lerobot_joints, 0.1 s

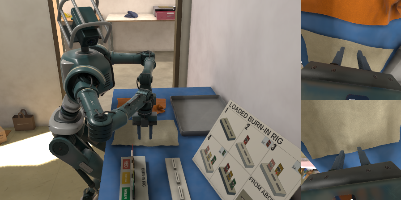R joints 64 75 -69 136 82 -92 -27, 312 -276 47, 0 0 -100, 100 -6 0, 40. L joints 88 4 -94 104 -93 87 6, 327 -65 48, -1 0 -100, 100 -7 -1, 40. Torso joints 291. Base. Camera 256 -1368 742, 7 90 -42, 100 -7 0
{"right_j1.pos": 63.6, "right_j2.pos": 75.0, "right_j3.pos": -68.9, "right_j4.pos": 135.6, "right_j5.pos": 82.0, "right_j6.pos": -91.6, "right_j7.pos": -27.1, "right_grip.pos": 36, "left_j1.pos": 88.1, "left_j2.pos": 4.3, "left_j3.pos": -93.9, "left_j4.pos": 104.1, "left_j5.pos": -92.5, "left_j6.pos": 86.8, "left_j7.pos": 6.0, "left_grip.pos": 36, "t1.pos": 291.2, "forward.pos": 0.0, "left.pos": 0.0, "turn_left.pos": 0.0}

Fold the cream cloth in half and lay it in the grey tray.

{"right_j1.pos": 60.2, "right_j2.pos": 75.0, "right_j3.pos": -71.0, "right_j4.pos": 135.8, "right_j5.pos": 77.5, "right_j6.pos": -88.5, "right_j7.pos": -26.1, "right_grip.pos": 36, "left_j1.pos": 85.9, "left_j2.pos": 4.1, "left_j3.pos": -96.3, "left_j4.pos": 103.9, "left_j5.pos": -95.3, "left_j6.pos": 84.8, "left_j7.pos": 6.0, "left_grip.pos": 36, "t1.pos": 291.3, "forward.pos": 0.1, "left.pos": -0.2, "turn_left.pos": 0.0}
